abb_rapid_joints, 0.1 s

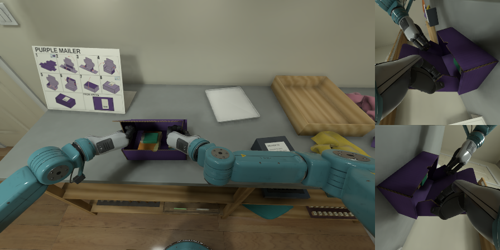R joints 60 27 -87 119 -13 -58 7, 491 21 930, 88 -6 -47, 13 99 11, 2, tips 15 39 123, 20 55 124, 4 56 124. L joints 3 50 -15 126 46 -27 -66, 491 222 930, 88 4 -47, -11 99 -11, 0, tips 15 -40 124, 21 -53 125, 5 -54 125. Torso joints 300. Base. Head 0 49. Camera 149 0 1353, 66 0 -75, 0 -100 0
T_ROB_R: MoveAbsJ [59.8,26.8,-87.5,118.7,-13.0,-58.4,7.5], vmax, fine, tool0;
T_ROB_R: g_MoveTo 1.6;
T_ROB_R: Set_thumb [15.5,39.0,123.1];
T_ROB_R: Set_index [20.0,55.2,123.9];
T_ROB_R: Set_middle [3.8,55.9,123.6];
T_ROB_L: MoveAbsJ [3.2,50.2,-15.0,126.3,46.0,-27.1,-66.3], vmax, fine, tool0;
T_ROB_L: g_MoveTo 0.0;
T_ROB_L: Set_thumb [15.2,-39.6,123.6];
T_ROB_L: Set_index [21.2,-53.2,124.6];
T_ROB_L: Set_middle [4.7,-54.0,124.5];
Set_torso [300.1];
Set_base [0.0,0.0,0.0];
Set_head [0.0,48.6];

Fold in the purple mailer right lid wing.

T_ROB_R: MoveAbsJ [59.8,26.8,-87.5,118.6,-13.0,-58.3,7.5], vmax, fine, tool0;
T_ROB_R: g_MoveTo 1.4;
T_ROB_R: Set_thumb [15.9,40.5,122.6];
T_ROB_R: Set_index [20.4,55.9,123.8];
T_ROB_R: Set_middle [3.8,57.5,123.8];
T_ROB_L: MoveAbsJ [3.5,50.1,-15.2,126.0,46.0,-27.2,-66.4], vmax, fine, tool0;
T_ROB_L: Set_thumb [17.2,-48.9,120.4];
T_ROB_L: Set_index [20.7,-47.4,122.5];
T_ROB_L: Set_middle [4.7,-53.5,124.0];
Set_base [0.0,-0.1,0.0];
